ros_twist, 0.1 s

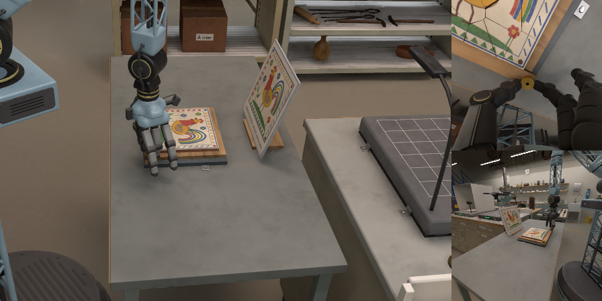R 411 -157 56, -1 0 -100, -14 -99 0, 20, tips 0 -22 175, 30 95 176, 0 22 177, -30 95 176. Base. Camera -352 -1253 1013, 57 58 -58, 75 -66 7

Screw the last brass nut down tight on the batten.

twist: {linear: {x: 0.004, y: -0.001, z: 0.001}, angular: {x: 0.00, y: 0.01, z: -0.04}}
gripper: {position: 0.005}
thumb: {thumb_x: 0.000, thumb_y: 0.000, thumb_z: 0.000}
index: {index_x: 0.000, index_y: 0.000, index_z: 0.000}
middle: {middle_x: 0.000, middle_y: 0.000, middle_z: 0.000}
ring: {ring_x: 0.000, ring_y: 0.000, ring_z: 0.000}
cmd_vel: {linear: {x: 0.000, y: 0.000}, angular: {z: 0.00}}
